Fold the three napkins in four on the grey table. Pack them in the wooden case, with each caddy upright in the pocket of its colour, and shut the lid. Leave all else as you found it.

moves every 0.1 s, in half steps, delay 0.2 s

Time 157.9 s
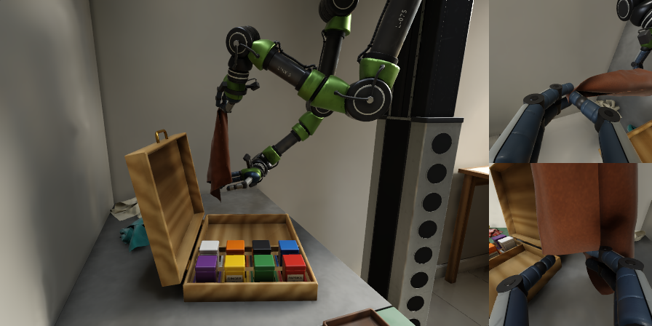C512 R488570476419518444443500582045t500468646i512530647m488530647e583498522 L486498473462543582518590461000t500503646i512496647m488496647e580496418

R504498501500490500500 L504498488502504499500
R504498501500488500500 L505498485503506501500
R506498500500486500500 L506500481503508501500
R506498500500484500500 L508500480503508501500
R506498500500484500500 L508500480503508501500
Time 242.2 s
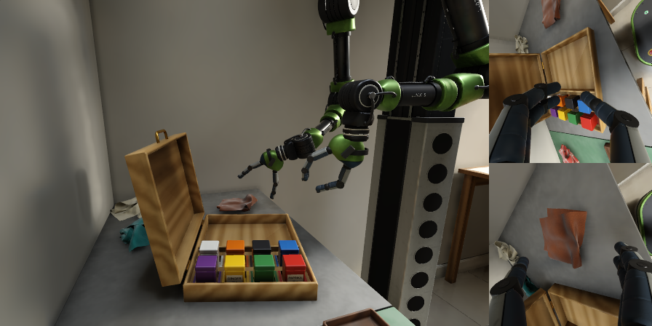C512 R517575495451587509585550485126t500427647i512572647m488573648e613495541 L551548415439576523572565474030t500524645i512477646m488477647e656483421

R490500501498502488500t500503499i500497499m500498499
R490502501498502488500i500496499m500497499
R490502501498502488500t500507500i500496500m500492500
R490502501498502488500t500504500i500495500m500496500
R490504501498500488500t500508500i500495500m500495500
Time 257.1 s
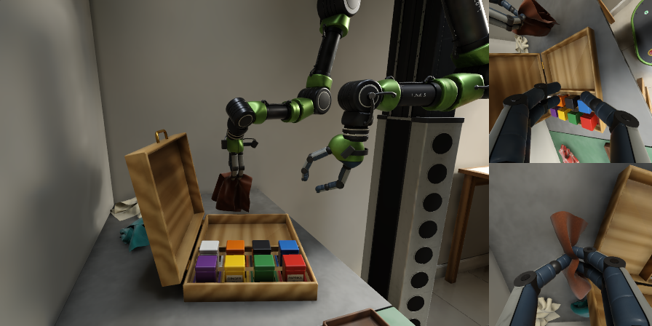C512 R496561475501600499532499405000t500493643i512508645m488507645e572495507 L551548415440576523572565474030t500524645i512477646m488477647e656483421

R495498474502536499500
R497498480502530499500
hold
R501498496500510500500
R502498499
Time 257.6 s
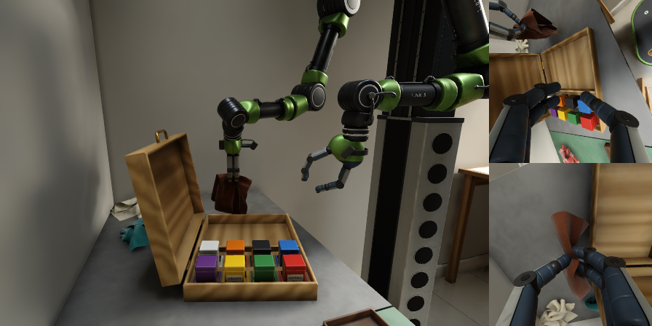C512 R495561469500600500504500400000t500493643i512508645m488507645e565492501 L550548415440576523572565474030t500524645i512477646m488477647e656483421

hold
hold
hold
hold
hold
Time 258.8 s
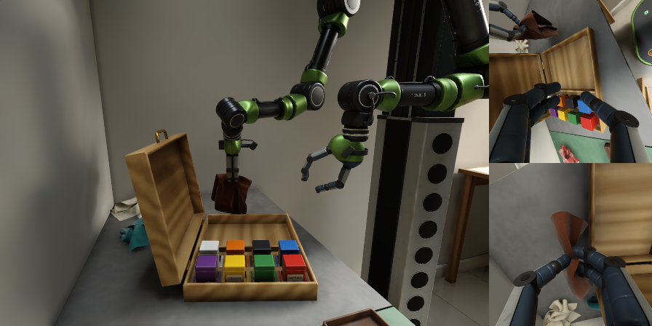C512 R495560468501600500502500400000t500493643i512508645m488507645e564491501 L550548415440576523572565474030t500524645i512477646m488477647e656483421

R554484504500462500500 L455492474499512496500
R558482501500458500500 L455492469499512496500
R559484500500458500500 L458492466499512496500
R561486497501456502500 L461494463497512497500
R560488496501458502500 L465492462497512497500
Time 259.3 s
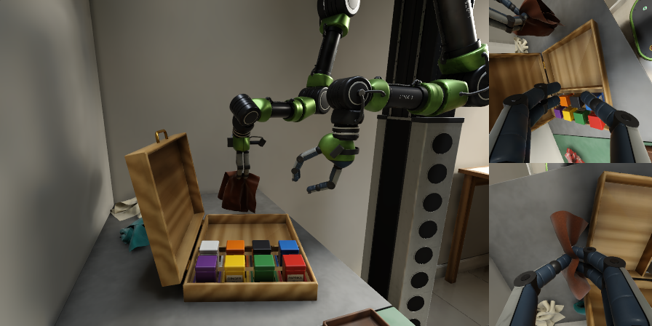C512 R503558469501600500523499403000t500493643i512508645m488507645e574495506 L543547411443578526571563469030t500524645i512477646m488477647e646488423

R559490494498456501500 L469494460497512497500
R559492494498458501500 L473492461497512497500
R561494493498456501500 L479492459497514497500
R562496490500458500500 L484492455497516497500
R562498490500458500500 L489492446497518499500
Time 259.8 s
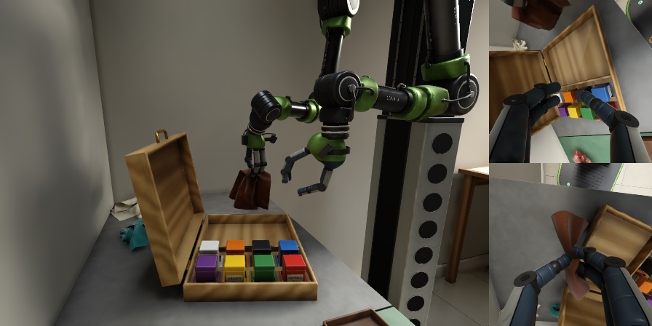C512 R514556467500600500550500413000t500493643i512508645m488507645e585498513 L536546404446579529570561462030t500524645i512477646m488477647e634493424

R563500486500458500500 L492492435497520499500
R564500483500456500500 L495492427497522499500
R565502481500456500500 L499492420497522499500
R565502481500456500500 L502492416497522499500
R564502477500458500500 L505492418499522496500
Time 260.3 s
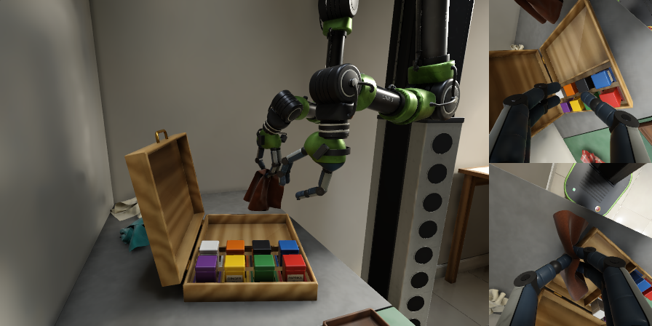C512 R526555465500600500572500431000t500493643i512508645m488507645e593499520 L533545393451580535565560453030t500524645i512477646m488477647e624496424

R563502475499458498500 L506492421497522497500
R565502473499458498500 L505494430497522497500
R565504473497458499500 L504494441497522499500
R564504471498456501500i500498500 L504496458497520499500
R563504469498456501500 L504496475497516499500
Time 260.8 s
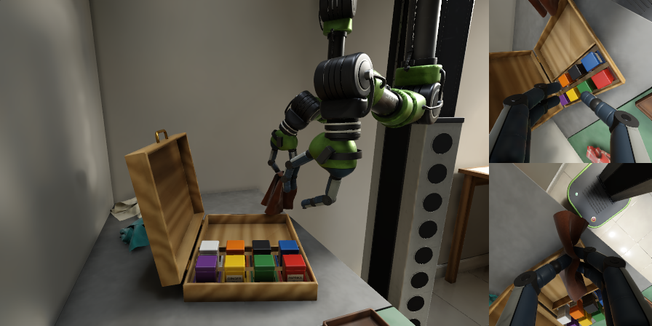C512 R537556461500600500588500452000t500493643i512508645m488507645e597499527 L533543379457581540559559444030t500524645i512477646m488477647e612498420

R566506464500456500500 L504498488
R571510460499458498500i500498499 L502496495499506498500
R573516455499458498500 L502498499
R572520451499458498500
R565524451499458498500i500498499
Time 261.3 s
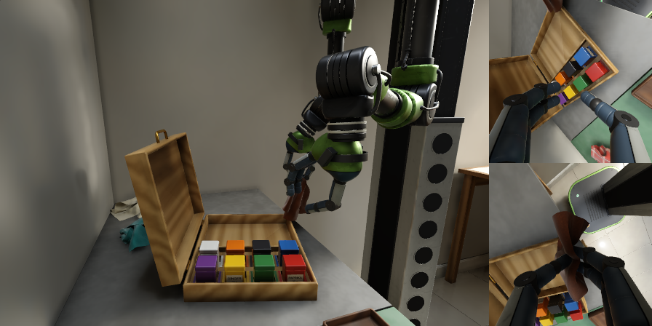C512 R549557454500600500598500479000t500493643i512508645m488507645e598498531 L534543372463582544552557437030t500524645i512477646m488477647e608499416

R557528456500458500500
R543540466500462500500
R529550473498468501500
R517566481497476499500
R509574488497484499500
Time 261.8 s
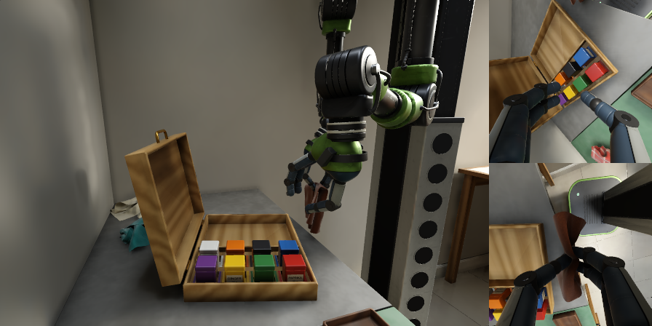C512 R562562444500600501599500510000t500493643i512507645m488507645e596499530 L534543372464582544552557437030t500524645i512477646m488477647e608499416

R504572494
R503558497
R502538499500498500500
R503518501500498500500
hold
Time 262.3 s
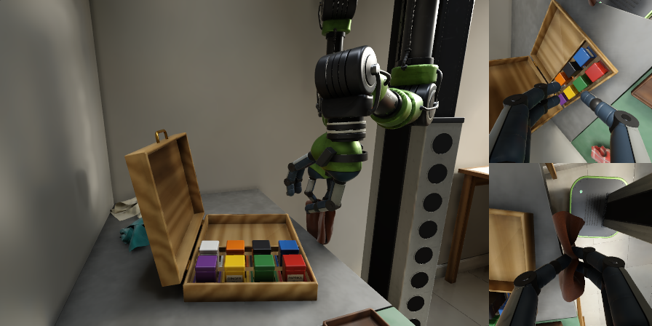C512 R564575441501600500598499521000t500493643i512507645m488507645e595499527 L534543372464582544552557437030t500524645i512477646m488477647e608499416

hold
hold
R501500502
hold
hold
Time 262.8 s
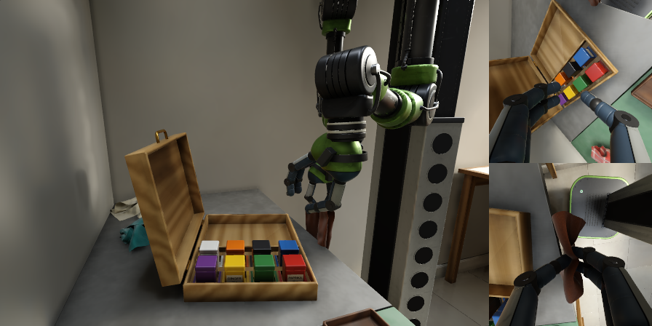C512 R564578441501600500598499522000t500493643i512507645m488507645e595499527 L534543372464582544552557437030t500524645i512477646m488477647e608499416

L501498504
hold
hold
hold
hold
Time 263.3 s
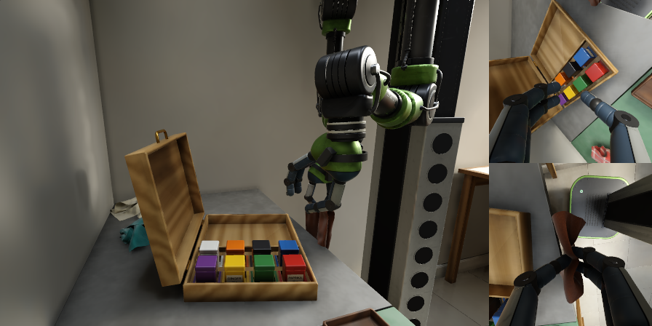C512 R564578441501600500598499522000t500493643i512507645m488507645e595499527 L534543372464582544552557437030t500524645i512477646m488477647e608499416

hold
R495498498
R485498495498502501500
R473498489498504501500
R460498484498506501500
R453498483501508502500
R451498481501508502500
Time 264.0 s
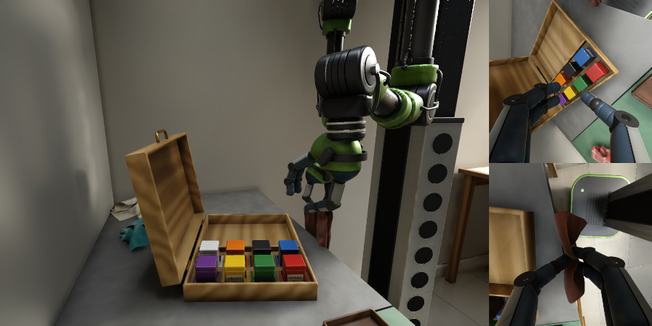C512 R561578440501600500598499521000t500493643i512507645m488507645e595499526 L534543372464582544552557437030t500524645i512477646m488477647e608499416

R450498480501508502500
R450496480501508502500
R450496480501508502500
R450496480501508502500
R450496480498510501500
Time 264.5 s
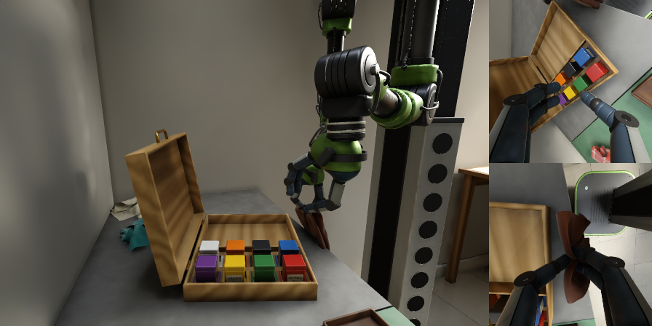C512 R552577436500600500599500516000t500493643i512507645m488507645e594499519 L534543372464582544552557437030t500524645i512477646m488477647e608499416

R450496480498510501500
R452496479498512501500
R450496480500512500500
R451498481500510500500
R448498485500508500500
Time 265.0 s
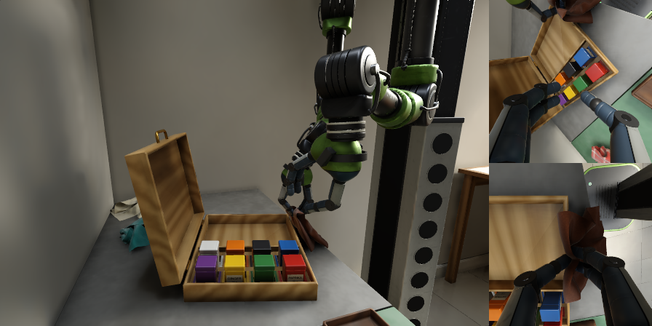C512 R542577432500600500600500509000t500493643i512507645m488507645e590498512 L533543372464582544552557437030t500524645i512477646m488477647e608499416

R449498488501506502500
R446498492
R447500495501504502500
R446500498
R448502502500504500500
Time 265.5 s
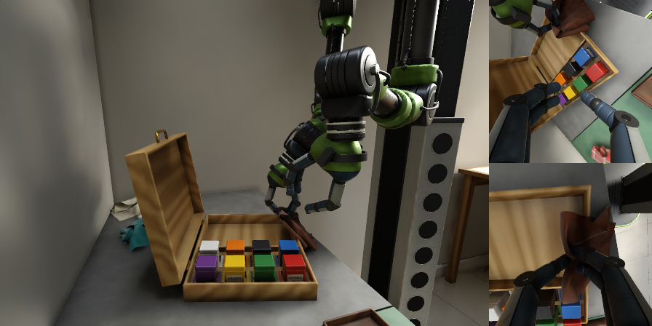C512 R531577429500600500600500504000t500493643i512507645m488507645e586497505 L533543372464582544552557437030t500524645i512477646m488477647e608499416

R448502502498504501500
R455502503
R463502505
R478500504
R489500504501502502500
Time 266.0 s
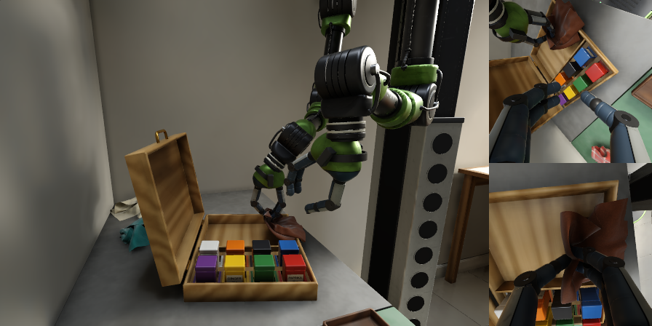C512 R521578429500600500600500502000t500493643i512507645m488507645e581495500 L533543372464582544552557437030t500524645i512477646m488477647e608499416

R497500503
hold
R503498501500500500500
R503498501
hold
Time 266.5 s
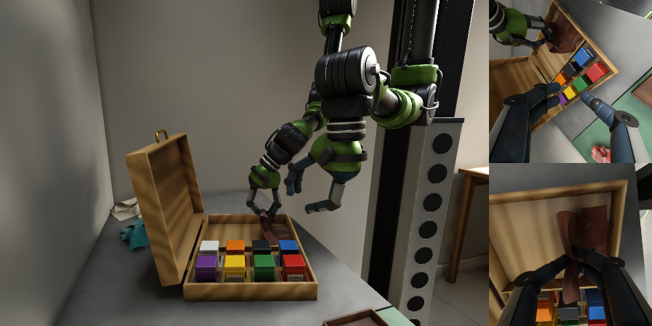C512 R519578429499600500600501501000t500493643i512507645m488507645e580495499 L534543372464582544552557437030t500524645i512477646m488477647e608499416

hold
R494500502
R488500502
R477502502
R469504503
R463506503
R460508506499500498500
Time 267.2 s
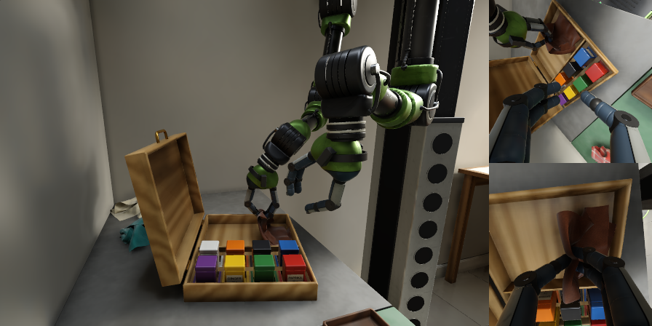C512 R517578429500600500600500501000t500493643i512507645m488507645e579494498 L534543372464582544552557437030t500524645i512477646m488477647e608499416

R459510504
R459510504
R461510503
R461510503
R461512503
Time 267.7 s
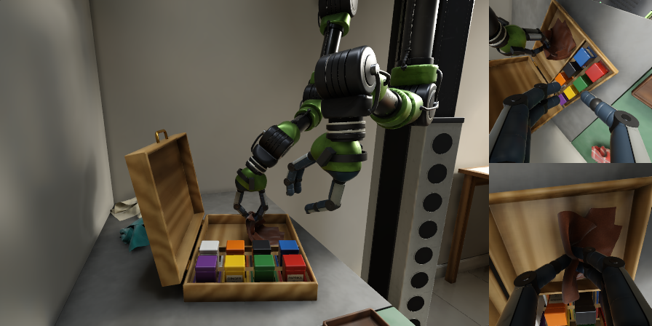C512 R509580429501600500600499501000t500493643i512507645m488507645e574492495 L533543372464582544552557437030t500524645i512477646m488477647e608499416

R463514503
R463516503
R463516503
R463516505
R463516505
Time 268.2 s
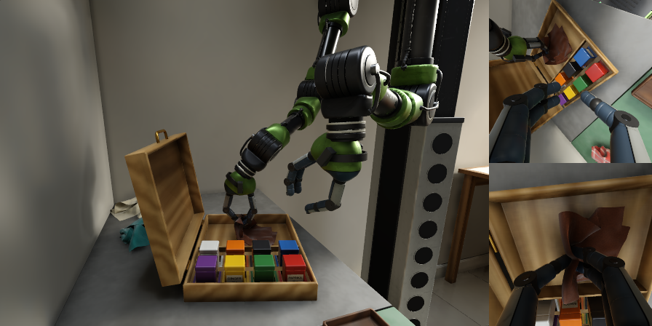C512 R501583430501600500600499501000t500493643i512507645m488507645e568489490 L534543372464582544552557437030t500524645i512477646m488477647e608499416

R465518504
R467520503
R471518502
R477516502
hold
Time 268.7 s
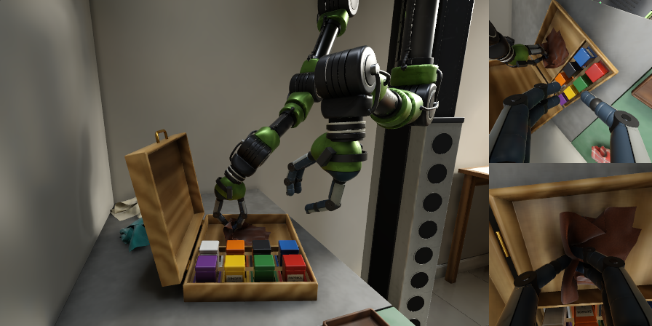C512 R494587430501600500600499501000t500493643i512507645m488507645e560484485 L534543372464582544552557437030t500524645i512477646m488477647e608499416

hold
hold
hold
hold
hold
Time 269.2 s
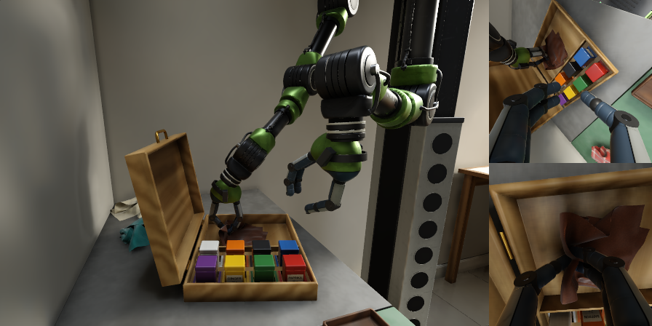C512 R491589430501600500600499501000t500493643i512507645m488507645e555478480 L533543372464582544552557437030t500524645i512477646m488477647e608499416

hold
hold
hold
R501496504
hold
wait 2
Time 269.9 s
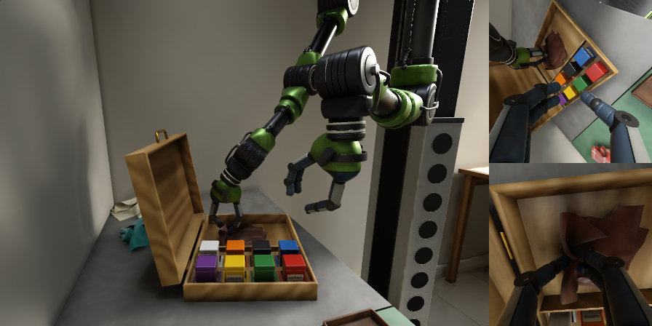C512 R491589430501600500600499501000t500493643i512507645m488507645e555478480 L533543372464582544552557437030t500524645i512477646m488477647e608499416

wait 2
R501496502
R499494503t500500501i500500501m500499500
R497494503t500494502i500505501m500505501
R497494503t500490503i500509502m500509502
R497494503i500507501m500508502
R496494501t500490501i500509501m500510501
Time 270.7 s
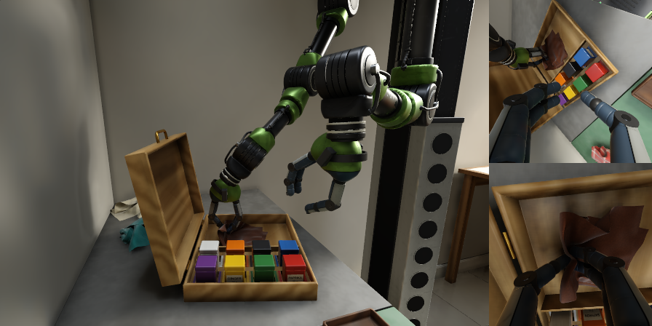C512 R491588430501600500600499501002t500490644i512509645m488509645e555479480 L534543372464582544552557437030t500524645i512477646m488477647e608499416

R496492501t500496500i500504500m500504500
R496492501501500502500t500492500i500508500m500508500
R497492503t500497500i500504500m500504500
R497494503t500494500i500507500m500507500
Rt500496500
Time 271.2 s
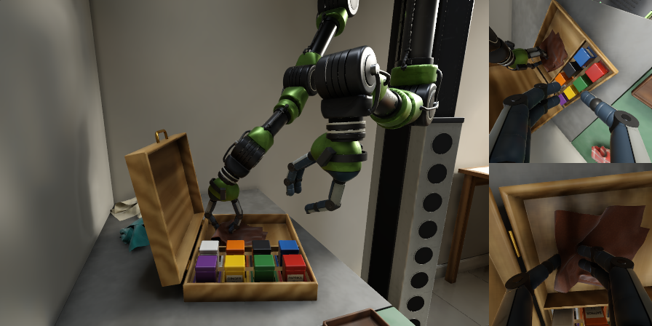C512 R490587430500600500600500501025t500478646i512520646m488520647e554479480 L533543372464582544552557437030t500524645i512477646m488477647e608499416

hold
hold
hold
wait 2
R501488504
R501478504t500499500i500501500m500501500
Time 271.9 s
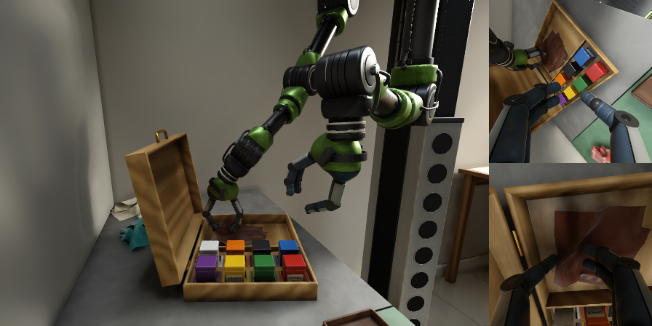C512 R489587430500600500600500501035t500473646i512525646m488526647e554479480 L533543372464582544552557437030t500524645i512477646m488477647e608499416

R501464504
R501452504t500498500i500502500m500502500
R503444508t500498500i500502500
R501440510500502500500
R503440514499506498500
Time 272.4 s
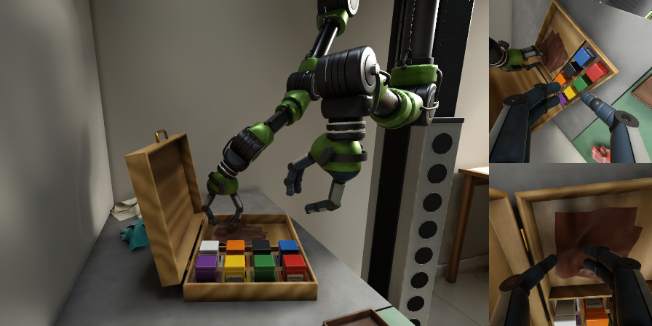C512 R489582431500600500600500501038t500472646i512527647m488527647e558483484 L534543372464582544552557437030t500524645i512477646m488477647e608499416

R505442520499512498500
R508448527500514500500
R513452536500516500500
R515458541500516500500
R517462547500516500500
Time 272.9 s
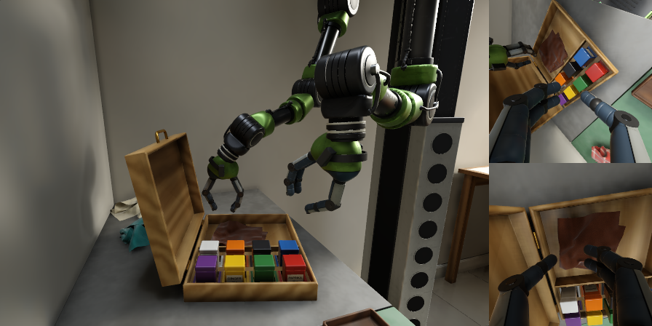C512 R489571434500600500600500495040t500471646i512528647m488528647e564488491 L533543372464582544552557437030t500524645i512477646m488477647e608499416

R517468549500514500500
R517472549500514500500
R516478545502512499500
R513484538502510499500
R511488524
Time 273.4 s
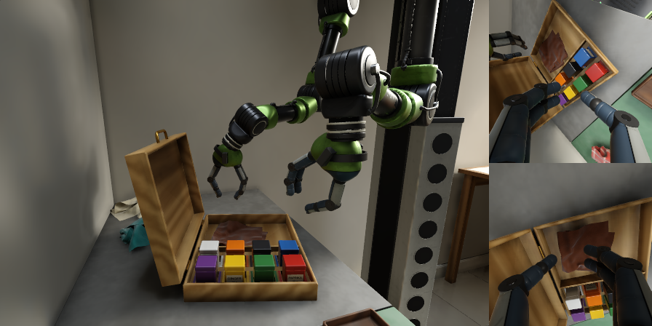C512 R492564442500600500599500485040t500471646i512528647m488528647e570493499 L534543372464582544552557437030t500524645i512477646m488477647e608499416

R507494513
hold
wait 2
R511502502
R522508501500498500500
R536518500500496500500
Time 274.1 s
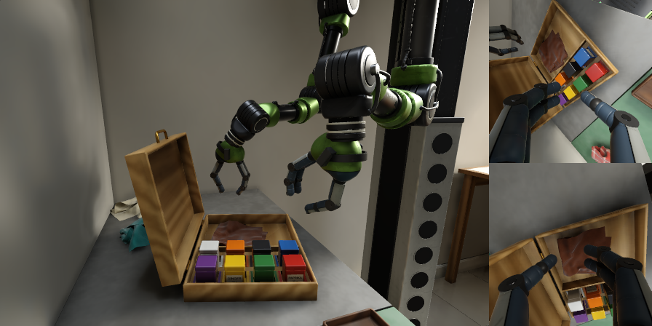C512 R494563446500600500598500482040t500471646i512528647m488528647e573494502 L533543372464582544552557437030t500524645i512477646m488477647e608499416

R546526498498494501500
R552532498498492501500
R552536498498492501500
R552542498500492500500
R546548498500492500500
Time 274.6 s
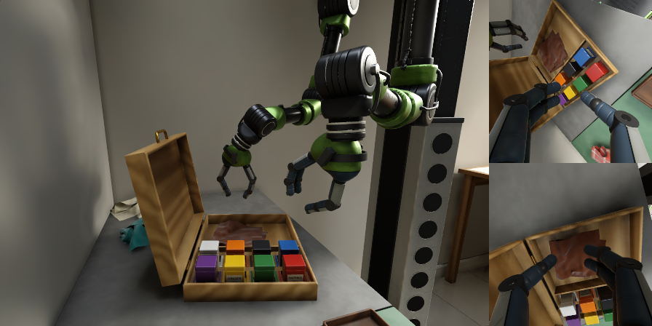C512 R500566445500600500599500484040t500471646i512528647m488528647e576495504 L534543372464582544552557437030t500524645i512477646m488477647e608499416

R542554500500492500500
R536556500
R530560500500496500500
R524560502
R518554502
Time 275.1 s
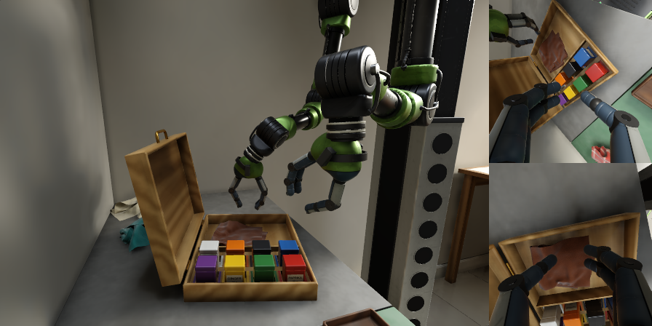C512 R508576445500600500599500490040t500471646i512528647m488528647e580496506 L534543372464582544552557437030t500524645i512477646m488477647e608499416

R511542502
R507526502
hold
hold
hold
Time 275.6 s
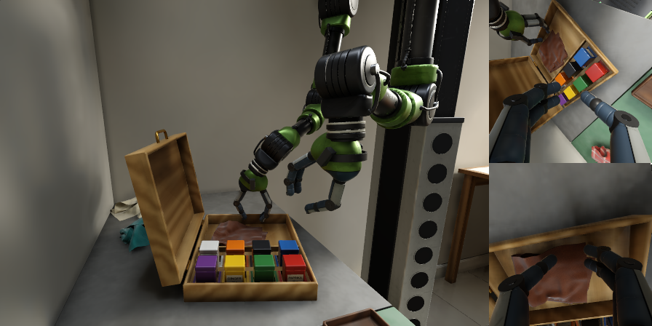C512 R512585445500600500600500490040t500471646i512528647m488528647e580496504 L533543372464582544552557437030t500524645i512477646m488477647e608499416

hold
R501504502
R500508500
R497514499
R497516499
R497520499498498501500
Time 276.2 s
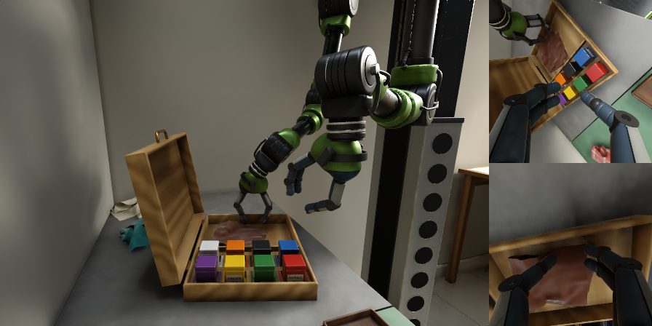C512 R512587445500600500600500491040t500471646i512528647m488528647e579496504 L534543372464582544552557437030t500524645i512477646m488477647e608499416

R497520499
R499518498
R500514500
hold
R501504502
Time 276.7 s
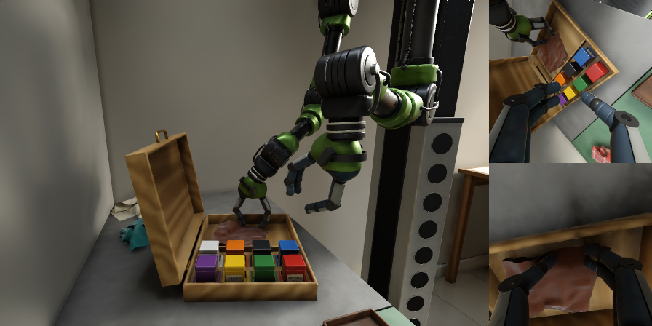C512 R511591444500600500600500491040t500471646i512528647m488528647e577495502 L533543372464582544552557437030t500524645i512477646m488477647e608499416

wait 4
R503500501
R503502501
R503504501
R501506502
R501506502t500503499i500498500m500499500
Rt500507498i500496499m500496499
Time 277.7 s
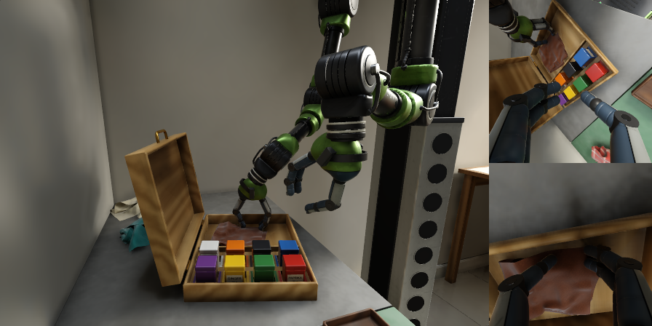C512 R511592444500600500600500491040t500471646i512528647m488528646e577495501 L534543372464582544552557437030t500524645i512477646m488477647e608499416

R501504502t500510497i500493498m500493498
Rt500510498i500492499m500492499
Rt500511497i500490498m500490498
Rm500492499
R503502503t500504500i500495500m500495500
